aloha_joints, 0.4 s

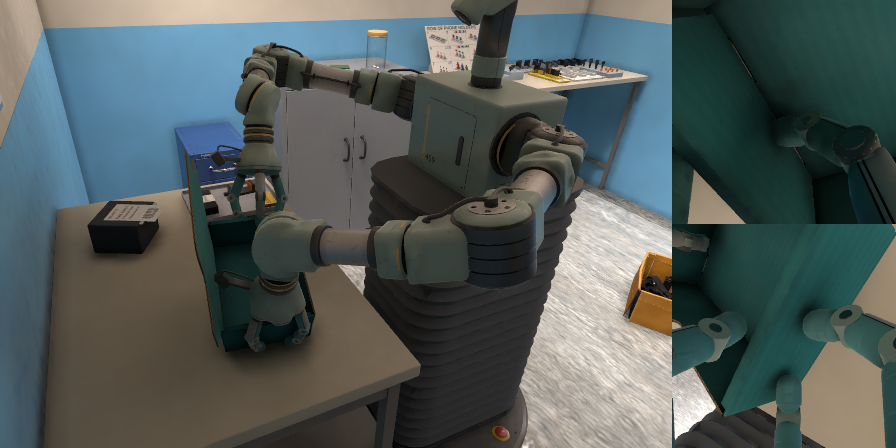R joints 102 35 -96 108 -103 69 -22, 508 -38 141, 18 45 -88, -19 -86 -47, 45, tips 0 -35 147, 27 6 144, -23 18 145. L joints 95 37 -107 88 -93 74 -70, 549 153 25, 0 -31 -95, -8 -95 31, 28, tips 0 -1 141, 24 -19 152, -26 -22 149. Torso joints 272. Base. Camera 726 757 602, -38 -78 -50, -91 42 3
[1.659, 0.649, -1.866, 1.541, -1.623, 1.287, -1.224, 0.19, 0.000, -0.001, 0.141, 0.024, -0.019, 0.152, -0.026, -0.022, 0.149, 1.776, 0.606, -1.680, 1.892, -1.790, 1.207, -0.377, 0.32, 0.000, -0.035, 0.147, 0.027, 0.006, 0.144, -0.023, 0.018, 0.145, 0.272, 0.000, 0.000, 0.000]

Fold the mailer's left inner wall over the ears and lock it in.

[1.680, 0.610, -1.895, 1.553, -1.662, 1.305, -1.135, 0.18, 0.000, -0.009, 0.136, 0.023, -0.011, 0.151, -0.026, -0.010, 0.149, 1.823, 0.600, -1.642, 1.882, -1.742, 1.242, -0.386, 0.40, 0.000, -0.035, 0.147, 0.030, 0.014, 0.146, -0.042, -0.002, 0.144, 0.272, 0.000, 0.000, 0.000]
